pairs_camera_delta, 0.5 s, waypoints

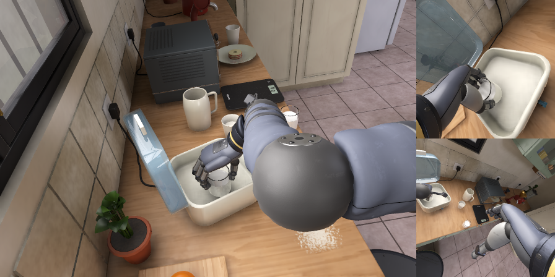R 324 -322 547, 11 74 66, -78 -34 52, 96, tips 15 -12 123, 21 106 124, 4 106 125, -13 107 122, -28 104 102. L 28 95 737, 11 74 66, 99 -4 -12, 50, tips 15 -16 124, 21 -79 125, 5 -82 126, -12 -73 122, -28 -74 109. Camera 1548, -11 -74 -66

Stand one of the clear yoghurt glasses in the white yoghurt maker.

R: position x=+0 y=+0 z=+0 | L: position x=-4 y=-30 z=-25 rotation rx=+0.0 ry=+0.3 rz=+0.1 grip=+15 thumb thumb_x=+0 thumb_y=+11 thumb_z=+0 index index_x=+1 index_y=-10 index_z=+0 middle middle_x=+0 middle_y=-9 middle_z=+0 ring ring_x=+0 ring_y=-12 ring_z=+0 little little_x=+0 little_y=-11 little_z=+0
